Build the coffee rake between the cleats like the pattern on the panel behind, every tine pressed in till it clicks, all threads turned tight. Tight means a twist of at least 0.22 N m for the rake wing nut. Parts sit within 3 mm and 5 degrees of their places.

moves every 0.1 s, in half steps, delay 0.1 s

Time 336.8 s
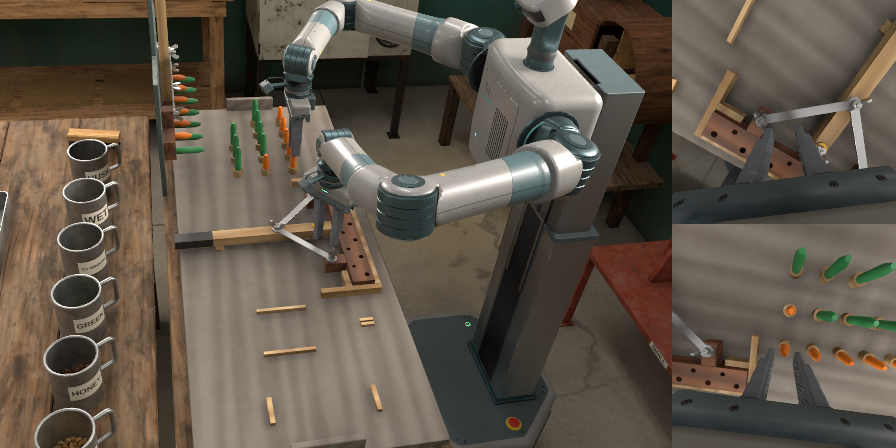C540 R494777659500600500479500598031e524709739 L519782574499600500417500555035e550692498

L522498455502470500500
L497498447500470498500
L480498442500470498500e526498468
L474500439500468500500
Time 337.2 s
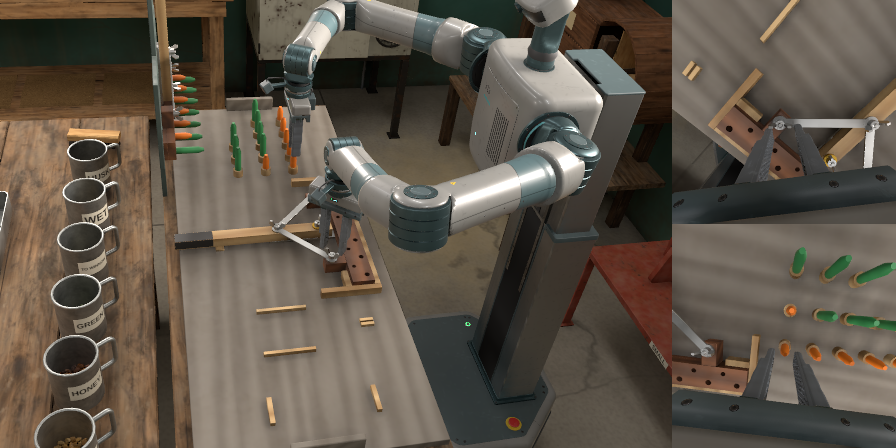C540 R495777659500600500479500598031e524709739 L521782566500600500408500539036e555693491

L473498447500468500500
L463498469500470500500
L448498493498470500500
L451498512498470502500
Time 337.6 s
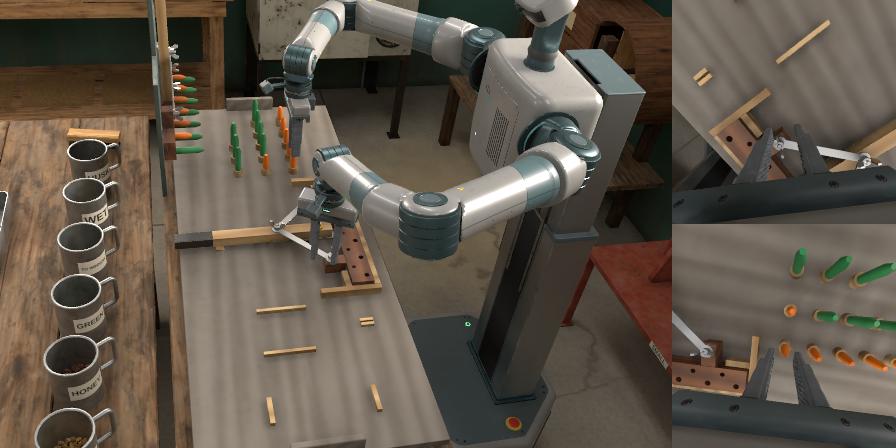C540 R495777659500600500479500598031e524709739 L515783560500600501402500522036e557693489

L467498525500470502500
L490498537500470502500
L504498547500470502500
L507498540
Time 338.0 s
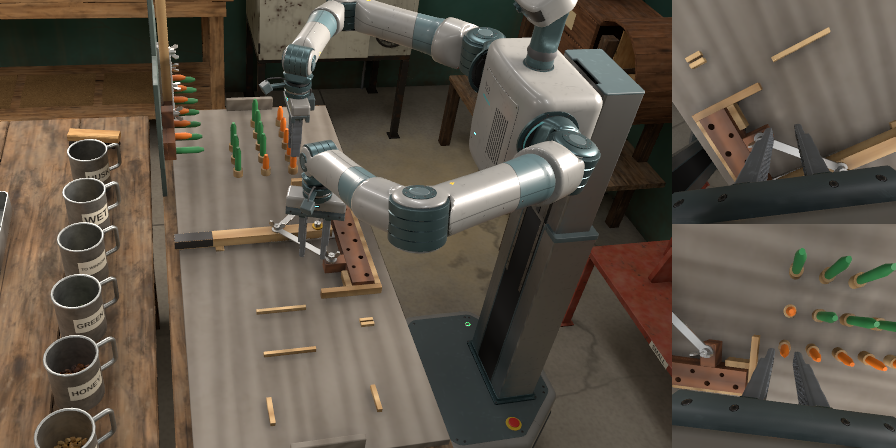C540 R494777659500600500479500598031e524709739 L510783565500600500400500504036e553693494

L506498525502488500500
hold
hold
hold
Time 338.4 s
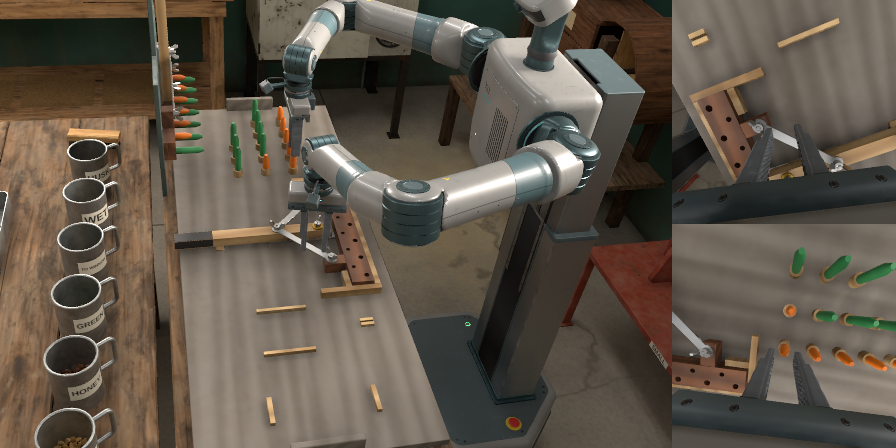C540 R494777659500600500479500598031e524709739 L511782568500600500400500499036e551693496

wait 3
L502500498
hold
hold
L505498509500490500500
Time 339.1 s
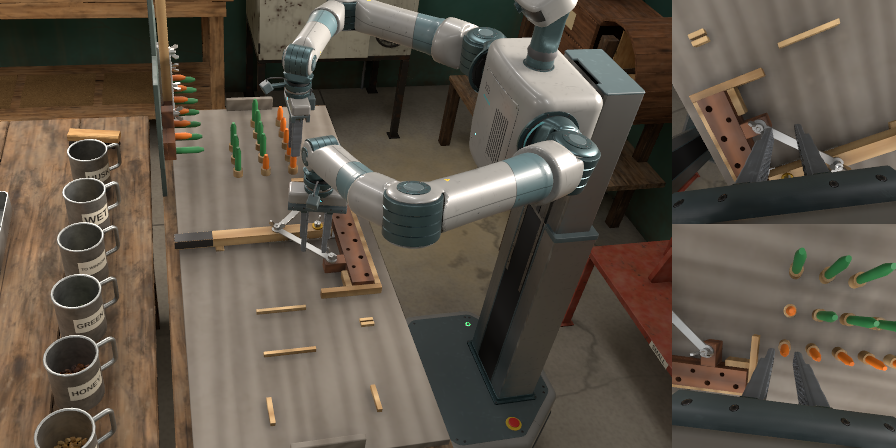C540 R494777659500600500479500598031e524709739 L511783568500600500400500499036e551693496

L509498520500480500500
L531498522500472500500e494492509
L551498513500470500500
L556498495500470500500
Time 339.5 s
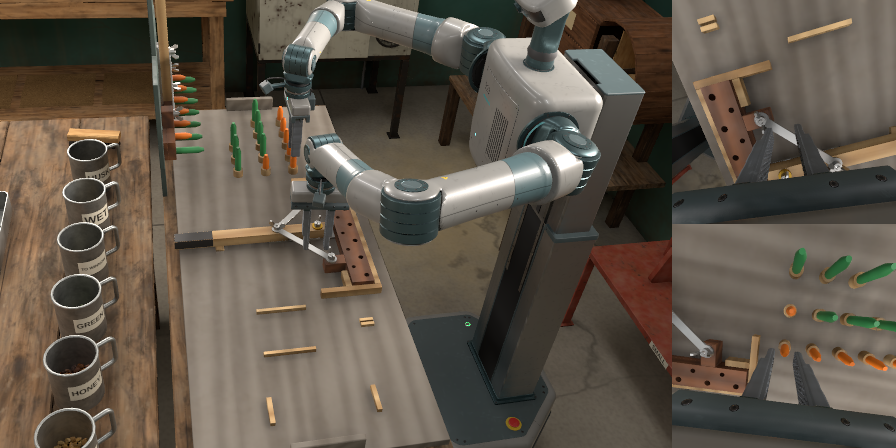C540 R494777659500600500479500598031e524709739 L514783571500600500401500486035e551692497

L544498479500470500500
L532498455500468500500
L523498439500468500500
L522498435500468500500
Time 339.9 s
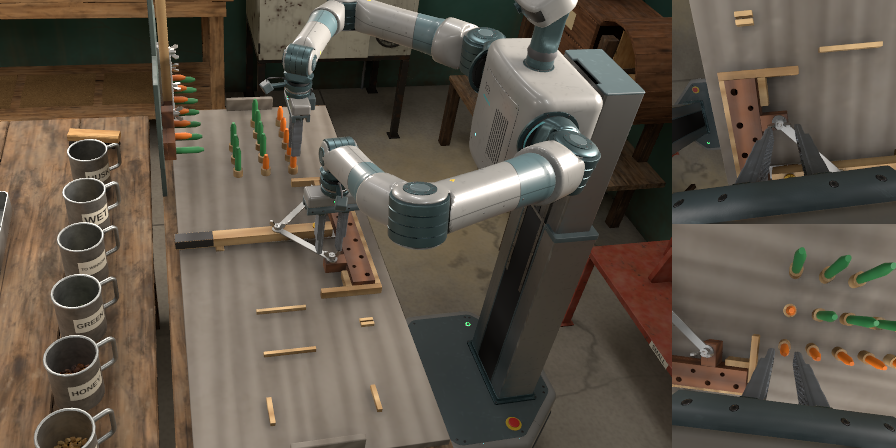C540 R494777659500600500479500598031e524709739 L520783566499600500405499468036e555692491

L515500440500470500500
L492498450500470500500
L467498458498470498500
L455498476498470500500e495496505
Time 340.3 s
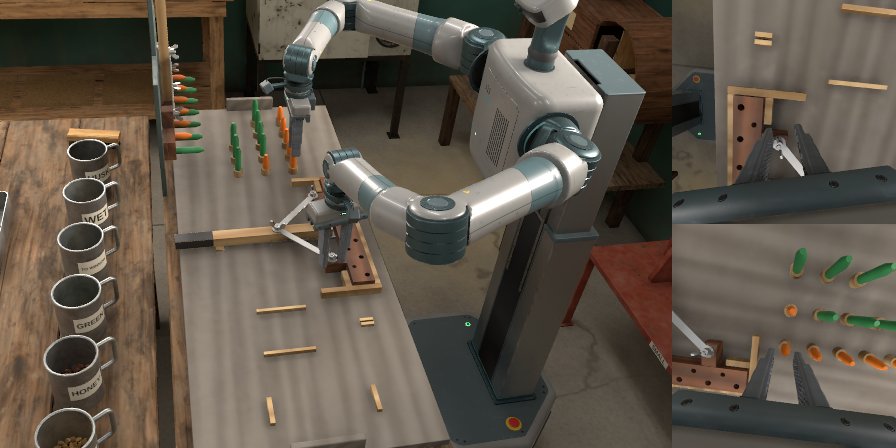C540 R495777659500600500479500598031e524709739 L520783556500600500413500451036e561692485

L460498495498470500500
L468500521500470502500
L469498537500468500500
L472498542500468502500
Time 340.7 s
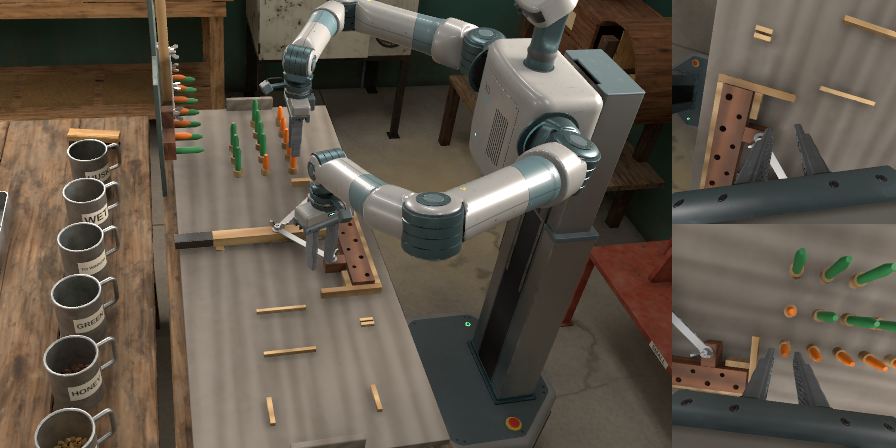C540 R494777659500600500479500598031e524709739 L514783558500600500423500436036e557692489

L477498539500468502500
L505500539500470502500
L531498542500470500500
L547498531502470500500
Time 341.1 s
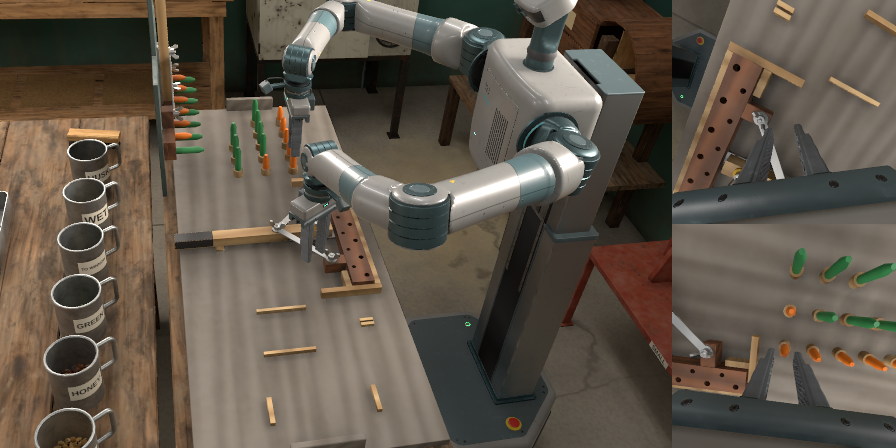C540 R494777659500600500479500598031e524709739 L512783564500600499436499423035e553692494

L549498513502470500500
L551498487502468500500
L556498469500468500500
L557498463500468498500e533494463
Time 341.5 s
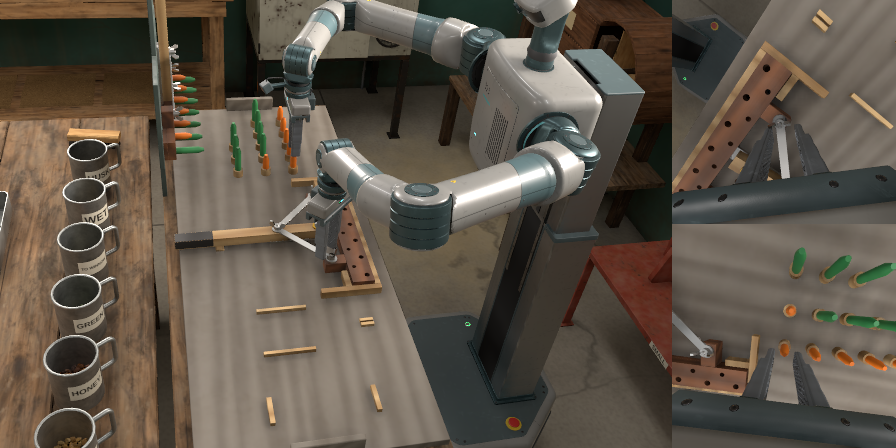C540 R494777659500600500479500598031e524709739 L520782565499600500451500413036e556691491

L552500468500472498500
L534498480500480500500
hold
hold
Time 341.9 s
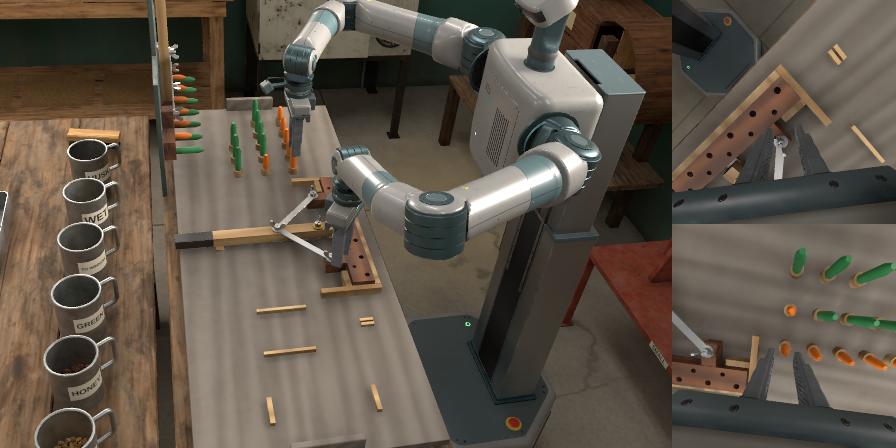C540 R495777659500600500479500598031e524709739 L527782561499600500463500407036e560690486

hold
hold
hold
L490502510500488500508
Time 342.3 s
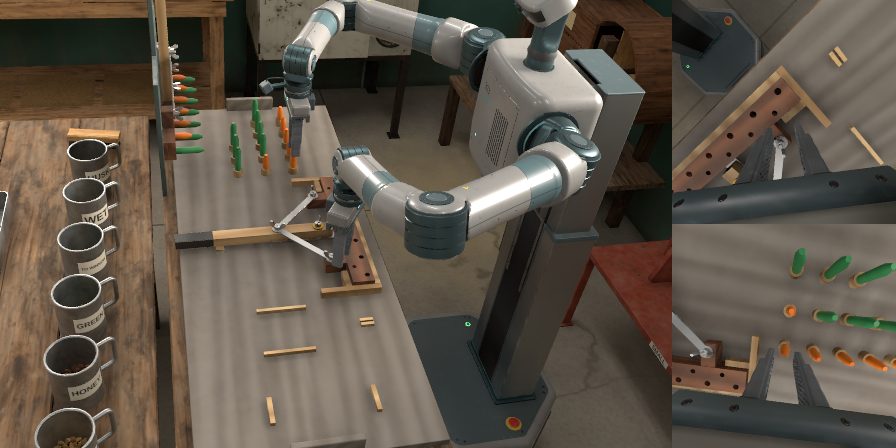C540 R494777659500600500479500598031e524709739 L527783561500600500463500407036e560690486

L478504521500478500500
L473508528500468500500
L477510524500466500500
L487514514500464500500
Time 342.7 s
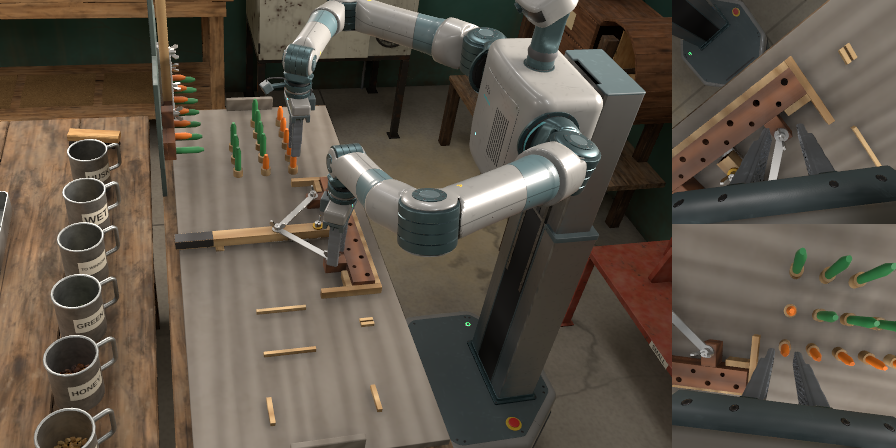C540 R494777659500600500479500598031e524709739 L523784564500600500478500402044e556692490

L495514505500466500500
L500510500500474500500
hold
hold
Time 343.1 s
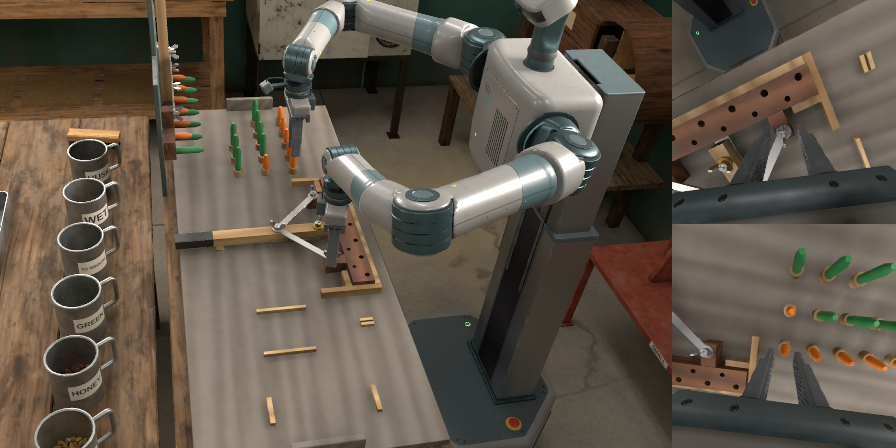C540 R494777659500600500479500598031e524709739 L522786565500600500494500400044e555693491

L502498500500500500460
L502498500500500500460
L502498498500500500470
L502498498
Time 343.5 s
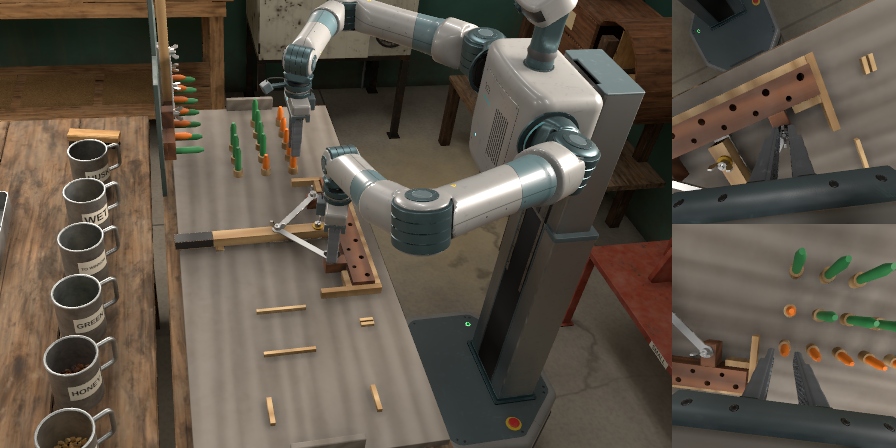C540 R494777659500600500479500598031e524709739 L522786565501600500495500400015e555693491

L502498498500508502500
L502498498500544502500e500496500
L502498498500584500500
L502498498500614500500
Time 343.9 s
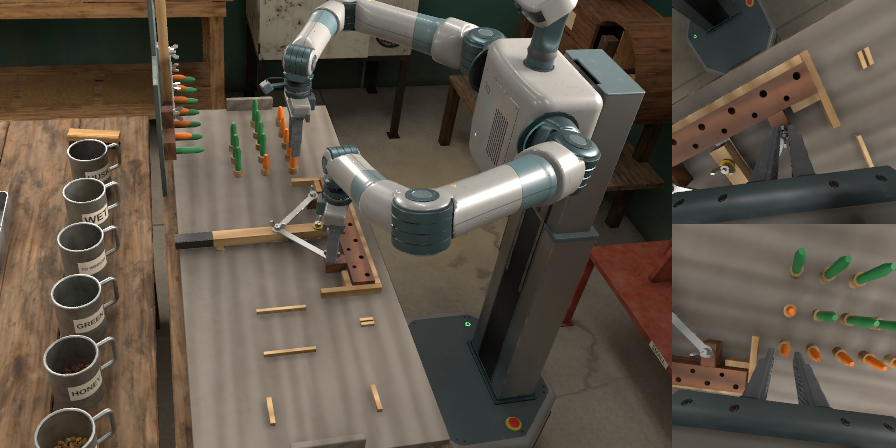C540 R494777659500600500479500598031e524709739 L522786565500600500474500403015e555693491

L502498498500626500500e500498500
L502498498500630500500
L502498498500630500500
L502498498500630500500e500502498
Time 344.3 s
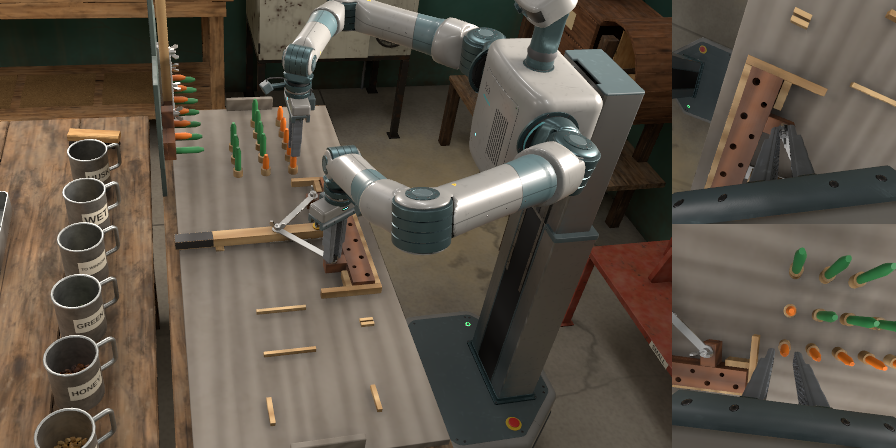C540 R494777659500600500479500598031e524709739 L522786565500600500416500446015e555693491

L502498498500630500500
L502498498500630500500e497498504
L502498498500630500500
L504498499500630500500
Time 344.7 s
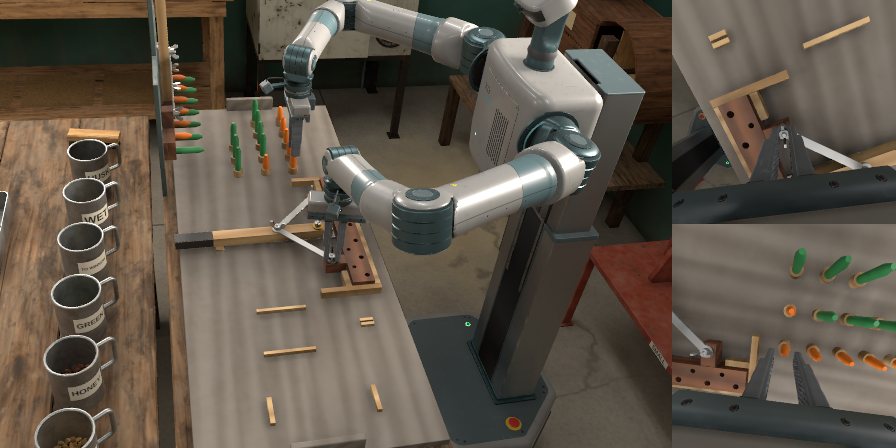C540 R494777659500600500479500598031e524709739 L522786565500600500402500519015e555692491

L504498499500630500500e500500500
L504498501500632500500
L504498501500624500500
L504498499500590500500
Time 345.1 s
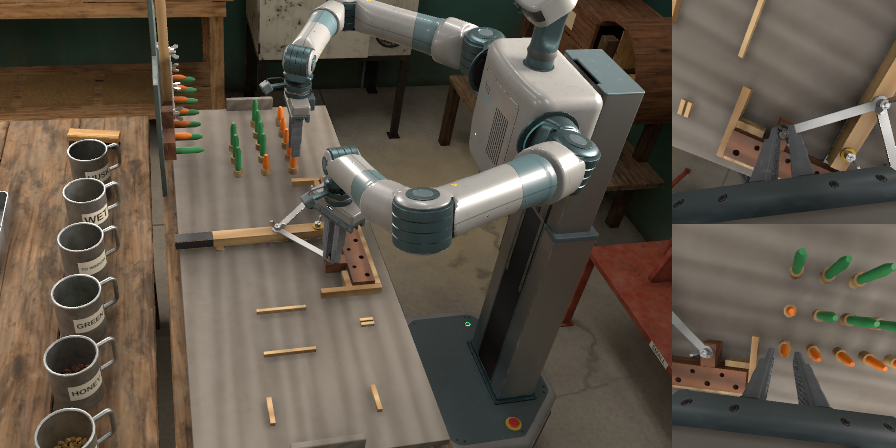C540 R494777659500600500479500598031e524709739 L522786565500600500442500581014e555692491

hold
hold
hold
hold
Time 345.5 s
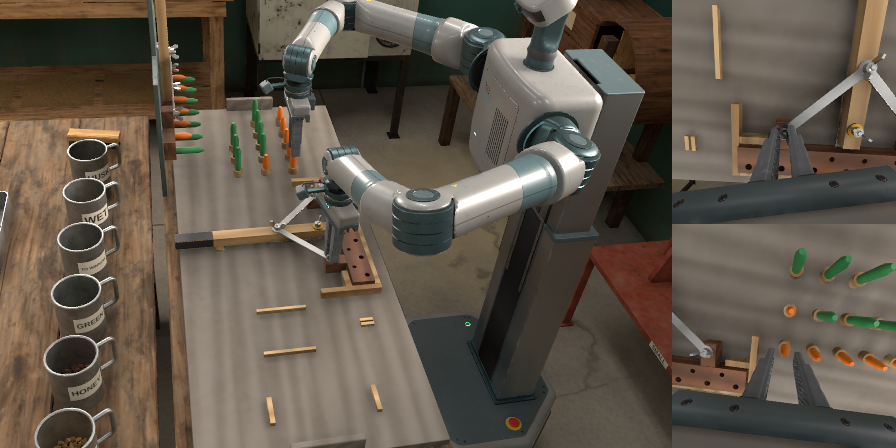C540 R494777659500600500479500598031e524709739 L522786565500600500459499591014e555693491

R502520500
R502540500
R502560500
R502560500
R502542500
